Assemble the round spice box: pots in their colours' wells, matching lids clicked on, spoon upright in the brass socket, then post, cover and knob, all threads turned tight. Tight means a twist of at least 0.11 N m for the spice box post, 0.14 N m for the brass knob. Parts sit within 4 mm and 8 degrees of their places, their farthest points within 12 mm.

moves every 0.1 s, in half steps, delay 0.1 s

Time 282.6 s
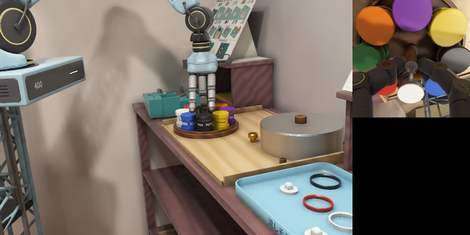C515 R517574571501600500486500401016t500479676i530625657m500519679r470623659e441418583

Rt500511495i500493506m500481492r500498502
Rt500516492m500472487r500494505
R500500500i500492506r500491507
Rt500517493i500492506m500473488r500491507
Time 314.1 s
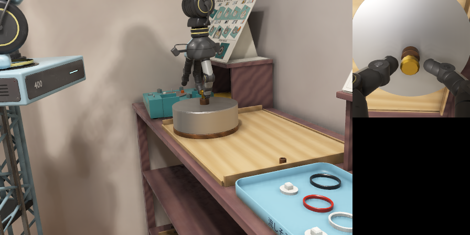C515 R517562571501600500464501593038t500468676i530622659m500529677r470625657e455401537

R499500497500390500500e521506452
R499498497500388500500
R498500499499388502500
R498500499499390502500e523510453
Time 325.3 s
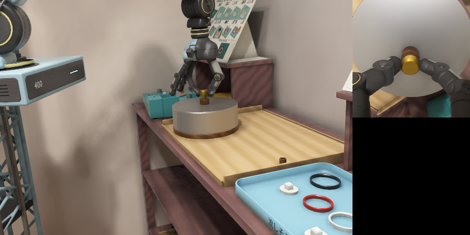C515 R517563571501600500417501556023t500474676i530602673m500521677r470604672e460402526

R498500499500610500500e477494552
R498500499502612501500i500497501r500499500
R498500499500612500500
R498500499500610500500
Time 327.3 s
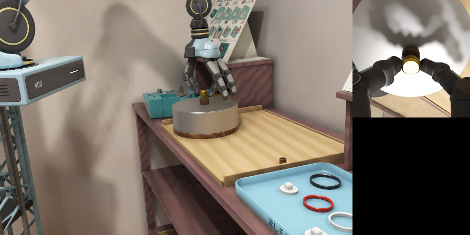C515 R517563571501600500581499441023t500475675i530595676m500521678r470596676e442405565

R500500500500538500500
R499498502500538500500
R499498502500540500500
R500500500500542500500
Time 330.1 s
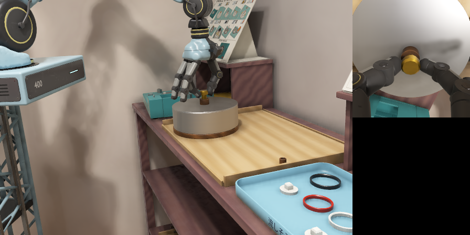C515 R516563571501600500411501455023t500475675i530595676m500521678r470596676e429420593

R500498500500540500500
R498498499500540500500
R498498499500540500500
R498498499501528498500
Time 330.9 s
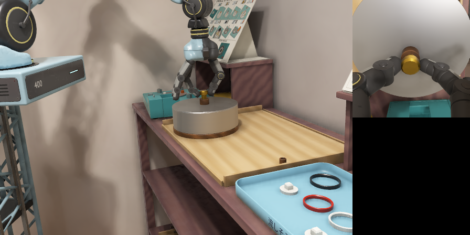C515 R516563571501600500400501495023t500475675i530595676m500521678r470596676e427424597

Rt500505499m500492498
Rt500499500m500500501
Rm500501500
hold
Rt500500499m500501499
Rt500499499m500502499
Rt500495500i500507497m500507500r500507497
Rt500494500i500516492r500516491
Rt500496500i500517491r500517490
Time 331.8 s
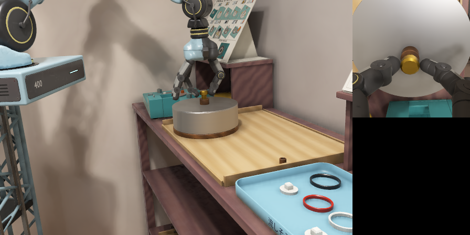C515 R516563571501600500400501494030t500471675i530596675m500524677r470597676e427423597

Rt500499500i500516490r500514491
Rt500501500i500514490r500512491
Ri500512491r500509492
Ri500508493
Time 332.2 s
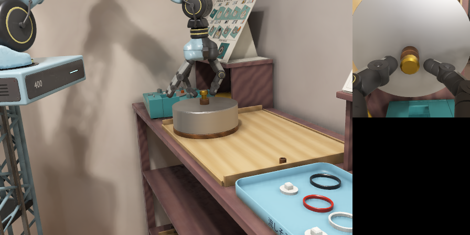C515 R516563571501600500400501494038t500467676i530616664m500529678r470616664e427423597

Rr500505496
Ri500503497e500506504
R500500500500478500500i500505496
R500500500499452502500r500505496
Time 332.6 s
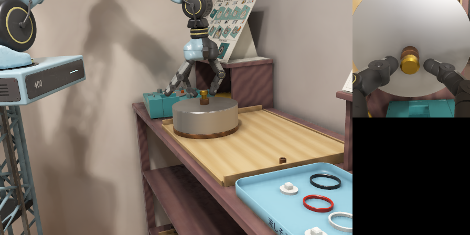C515 R516563571501600500400501494038t500468676i530621660m500529678r470619662e427424598

R501498498499428502500i500503497
R499500497500414500500r500503497e516470463
R500500500500406500500
R498500499500402500500r500501499
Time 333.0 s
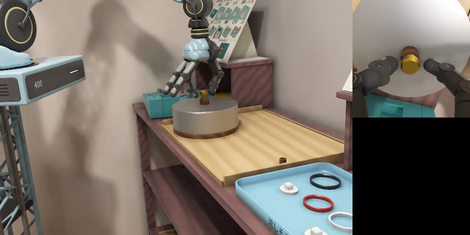C515 R516563571501600500413500451038t500468676i530625657m500529678r470624658e430419592

R501498498500400500500t500501500m500499500
R501498498500398500500t500505500m500495500e520470453
R500498500500402500500t500508500m500492500
R500500500500434500500m500494500
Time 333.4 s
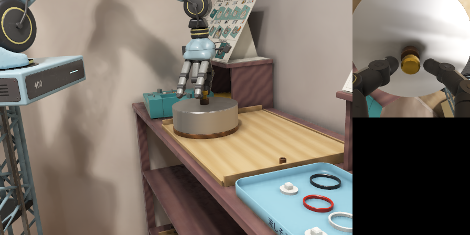C515 R516563571501600500466500406036t500469676i530625657m500528678r470625657e434413583

R501500498500472500500t500503499i500498502m500495498r500498502
Rt500507498i500493506m500488496r500494505
Rt500512496m500481493r500493506
R498498499500504500500t500513496i500492506m500481493r500493506
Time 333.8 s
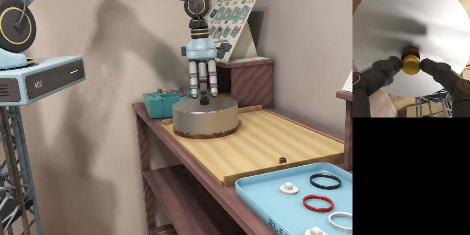C515 R516563571501600500496500400026t500474676i530624657m500523677r470624657e436410579

R498498499500516500500t500514496i500492506m500480493r500492506
R500498500500530500500i500492506r500492506
R500498500500540500500i500492505r500492506
R498500499500542500500t500513495i500492505r500492505
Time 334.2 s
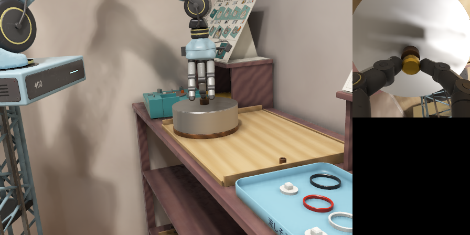C515 R516563571501600500485500401023t500475675i530613666m500522677r470614666e435411580

R498500499500540500500i500492505r500492505
R498500499500540500500i500492505r500495503
R498498499500540500500i500492505r500494503e491514522
R500498500500540500500
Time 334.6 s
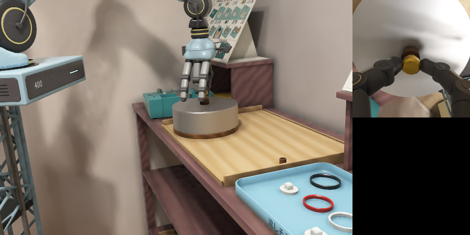C515 R516563571501600500457500410023t500475675i530604672m500522677r470605672e434413584

R500500500500540500500
R498498499500542500500i500498501r500495502
R498498499500542500500
R498500499500540500500r500495502
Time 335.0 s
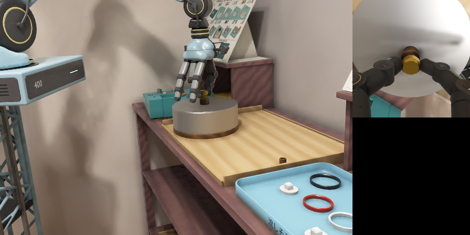C515 R516563571501600500433500426023t500475675i530599675m500521677r470600674e432416588

R498498499501540498500
R500498500501540498500e489516521
R500498500500540500500
R500498500500540500500
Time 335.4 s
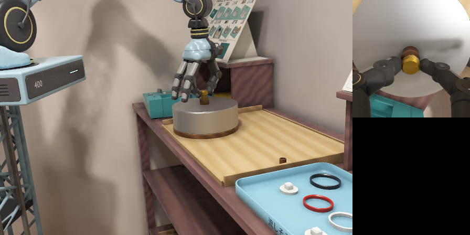C515 R516563571501600500414501448023t500475675i530598675m500521677r470595676e430419592

R498498499500540500500
R498498499500540500500
R500498500500540500500
R498498499500540500500
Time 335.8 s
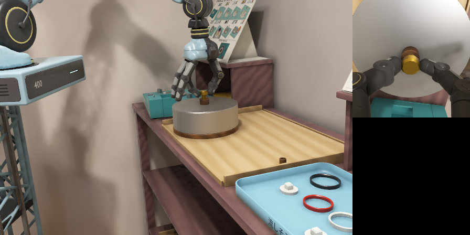C515 R516563571501600500403501475023t500475675i530598675m500521677r470595676e428422596

R498498499501540498500
R498498499501540498500
R498498499500540500500e490520520
R500498500500540500500
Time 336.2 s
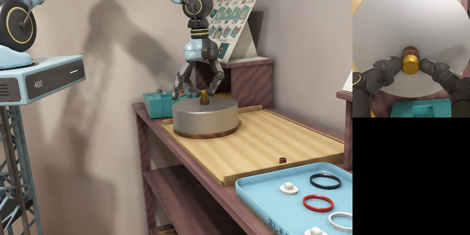C515 R516563571501600500400501503023t500475675i530598675m500521677r470595676e427425599

R500498500500526500500
R498498499
hold
R497498501500500500500
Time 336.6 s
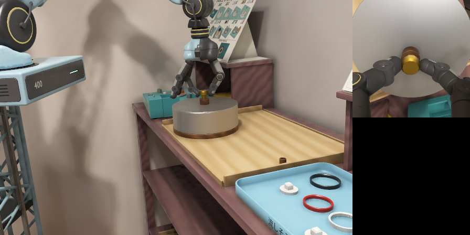C515 R516563571501600500402501522023t500475675i530598675m500521677r470595676e426428601

hold
Rt500511496i500499500m500485494
Rt500504499i500499500m500494498
Rt500499500i500501500m500501500
Ri500501500
Rm500501500
Rt500500499m500501500
Rt500498500m500503500
Rt500496500m500504500
Rt500496500
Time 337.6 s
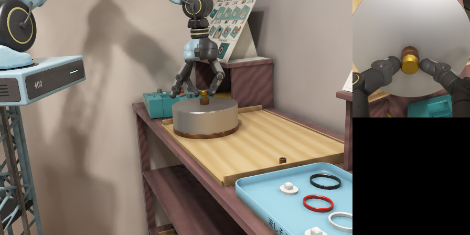C515 R516563571501600500402501522028t500472676i530598676m500523678r470595676e426427601

hold
R501500498t500499500i500513492m500503500r500514493
Ri500515491r500520489
Ri500516490r500522486
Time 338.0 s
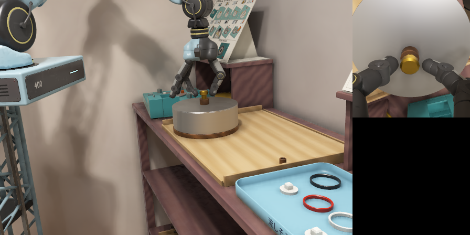C515 R516563571501600500402501522035t500468676i530600675m500527678r470597675e426427601

Ri500514490r500515489
Ri500511491r500511491
R500500500500498500500i500509492r500507494
R500500500500476500500i500506495r500505496
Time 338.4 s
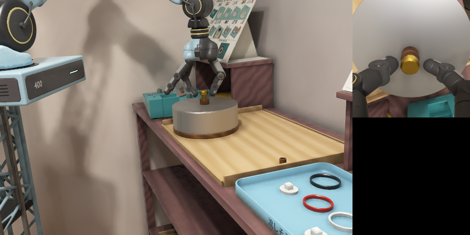C515 R516563571501600500402501522037t500468676i530620661m500529678r470621660e426428601

R500500500500450500500
R499498497500426500500
R499498497500414500500e514468466
R499498497500408500500
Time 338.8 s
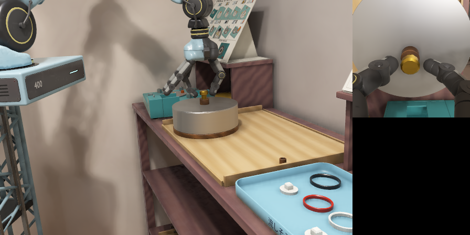C515 R516563571501600500401501484037t500468676i530625657m500529678r470625657e427424597

R500500500500404500500
R501498498500402500500
R501498498500400500500e519470458
R500498500500402500500t500501500m500499500
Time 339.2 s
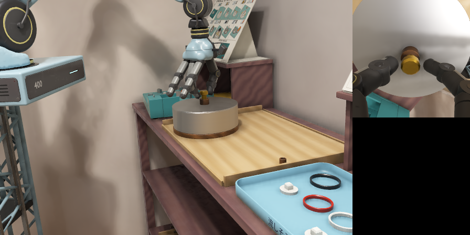C515 R516563571501600500434501425037t500468676i530625657m500529678r470625657e431417589

R500500500500412500500t500505500m500496500
R501500498500430500500t500508500m500492500
R500500500500460500500m500494500
R499500502500486500500t500504499i500499501m500495499r500498502
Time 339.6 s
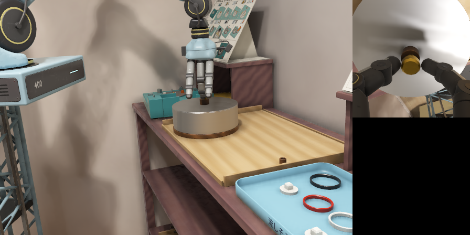C515 R517563571501600500486500401028t500473676i530625657m500524678r470625657e435411581

Rt500508497i500496503m500488496r500494505
Rt500512495i500492507m500480492r500493506
R498500499500504500500t500512496i500492507m500479492r500493506
R498498499500516500500t500513496i500492506m500479492r500492506
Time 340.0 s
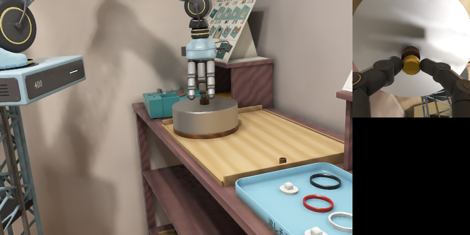C515 R516563571501600500488500401023t500475675i530620661m500522677r470619662e436411580

R498498499500530500500i500492506r500492506
R498498499500538500500i500492505r500492506
R498498499500540500500i500492505r500492505
R498498499500538500500i500492505r500493505
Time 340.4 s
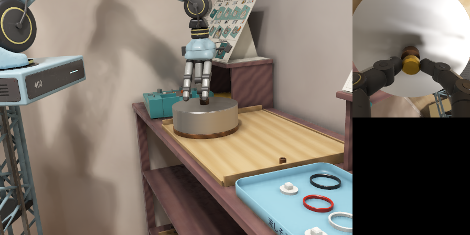C515 R516563571501600500468500405023t500475675i530610669m500522677r470611668e434412582

R500498500500538500500i500492505r500497502e488514523
R500498500500538500500i500493504r500497502
R500498500500540500500i500496502r500501499
R498498499500540500500
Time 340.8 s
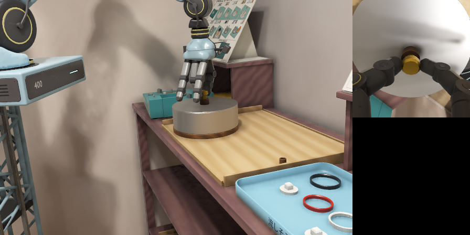C515 R516563571501600500443500418023t500475675i530601674m500522677r470604673e433415586

R498498499500540500500i500498501
R497498501500538500500
R500498500500538500500
R500498500500540500500
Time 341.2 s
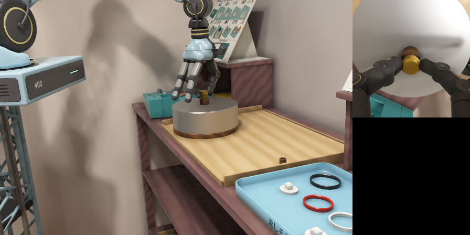C515 R516563571501600500423501437023t500475675i530599675m500522677r470603673e431417590

R497498501500540500500e489516521
R498498499500538500500
R497498501500538500500
R500498500500540500500
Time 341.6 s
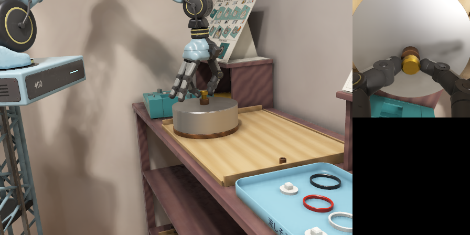C515 R516563571501600500408501460023t500475675i530598675m500521677r470603673e429420594

R500498500500538500500
R498498499500528500500
R498498499500520500500
R500500500500494500500
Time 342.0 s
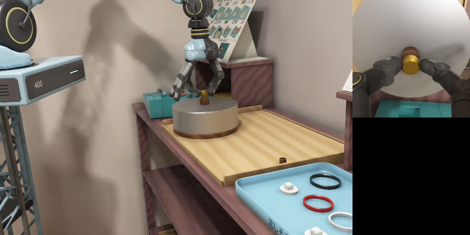C515 R516563571501600500402501482023t500475675i530598675m500521677r470603673e428423596

hold
hold
hold
hold
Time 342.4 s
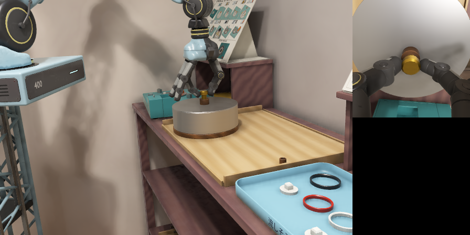C515 R516563571501600500402501478023t500475675i530598675m500521677r470603673e428422596

R500498500500510500500t500516494i500499500m500476491
R500498500502518501500t500523491m500468485
R500498500502514501500t500523490m500466484
Rt500524490i500498501m500465483
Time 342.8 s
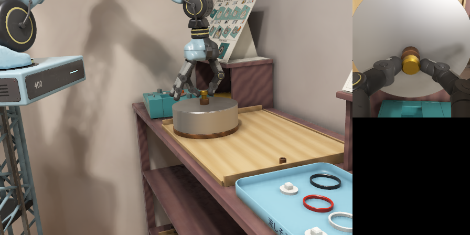C515 R516563571500600500401500485022t500476675i530597675m500521677r470603673e428423596

R500498500500502500500i500497501
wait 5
R500496500
hold
hold
R500496500500498500500t500512496m500481493r500503498
R500494500500494500500t500499500m500499500r500501500
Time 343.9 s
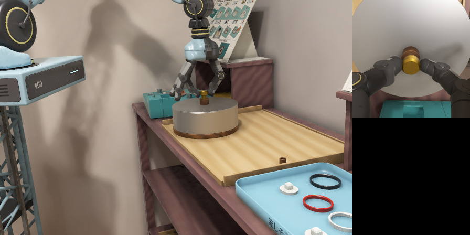C515 R517563571500600500401500486022t500476675i530594676m500521677r470603673e428423596

Rm500501500
hold
Rt500500499m500500499
Rt500499499i500502499m500500499
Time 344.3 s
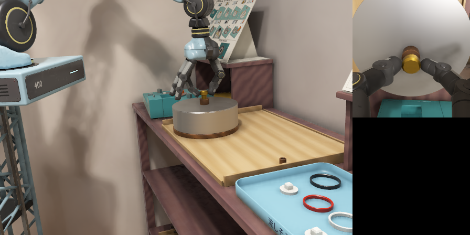C515 R517562571500600500401500483027t500474675i530594676m500524678r470603673e428423596

Rt500495500i500506497m500504500r500503499
Rt500494500i500516491m500506500r500512492
Ri500517491r500512492
R500496500t500498500i500516490m500503500r500508494
R500484500t500496500i500514490m500504500r500510492
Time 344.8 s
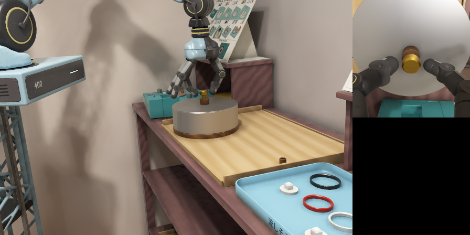C515 R517562571500600500401500484037t500469675i530610668m500529678r470613667e428423596

R498468499t500493500i500512491m500507500r500509492
R495448497t500490500i500509493m500510500
R487432494t500491500i500505496r500505496e461466487
R475422491i500502498m500505500r500508493
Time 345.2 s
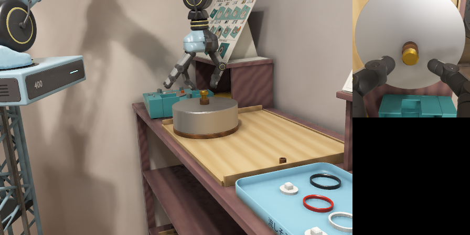C515 R516554571500600500401500484052t500462675i530623659m500537678r470618663e425419594

R460422489
R445432482r500505496
R436446478
R433462479
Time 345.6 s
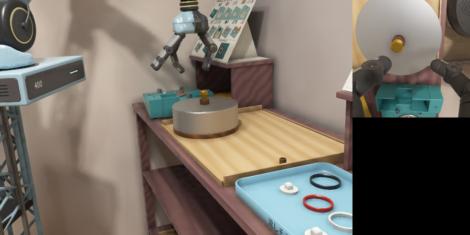C515 R507540568501600501401501484059t500458675i530624657m500540678r470625657e414409589

R441474482
R455486486
R472494492
R486498496
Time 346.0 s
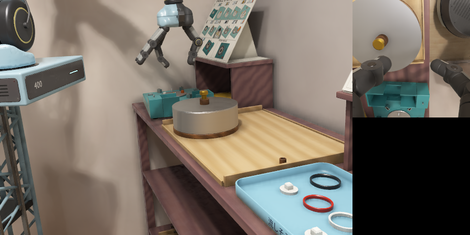C515 R496535565501600501401501484059t500458675i530625657m500540678r470625657e403401583

hold
hold
hold
hold
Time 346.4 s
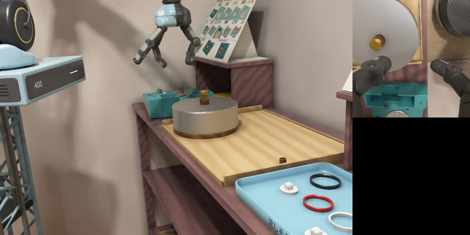C515 R495535564500600500401500484059t500458675i530625657m500540678r470625657e401400583

hold
hold
hold
hold
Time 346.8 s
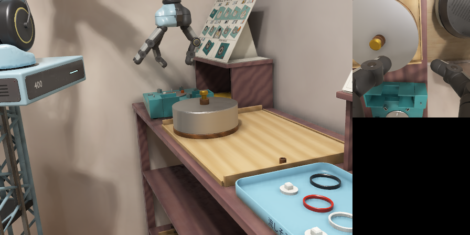C515 R495535565500600500401500484059t500458675i530625657m500540678r470625657e401400583

hold
hold
hold
hold
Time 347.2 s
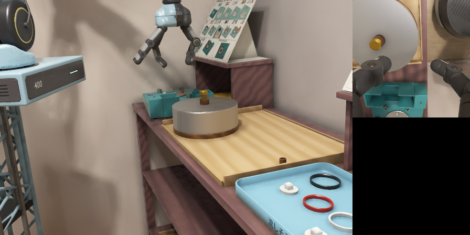C515 R495535565500600500401500484059t500458675i530625657m500540678r470625657e401400583

done
